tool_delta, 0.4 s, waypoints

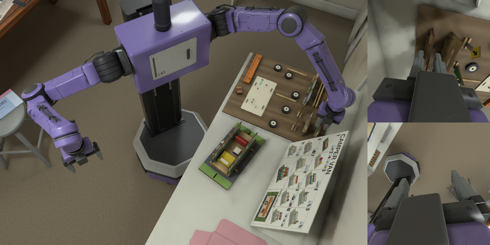R -377 1068 447, 0 100 0, -89 0 -47, 94. L 561 1220 672, 0 100 0, -88 -1 47, 24. Base. Camera 1298, -2 87 49, 100 3 0

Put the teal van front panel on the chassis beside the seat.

R500500500 L500500505501500500476 B500500500
